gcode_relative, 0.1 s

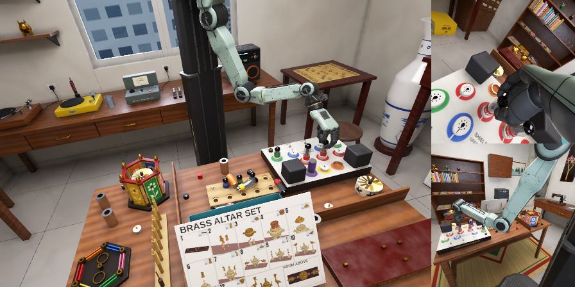R 681 178 147, 2 -3 -100, 98 -18 3, 25, tips 20 34 148, 32 78 150, 8 78 150, -13 52 68. Base. Camera 1174 -711 818, -71 42 -56, 56 82 -10

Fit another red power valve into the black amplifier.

G91 G1 X0.7 Y0.1 Z6.2 A0.0 B0.0 C0.0 S34.7
M100 (thumb) -0.8 -5.2 0.0
M100 (index) -0.9 4.4 0.1
M100 (middle) 0.0 5.3 0.0
M100 (ring) 0.0 -1.1 3.0
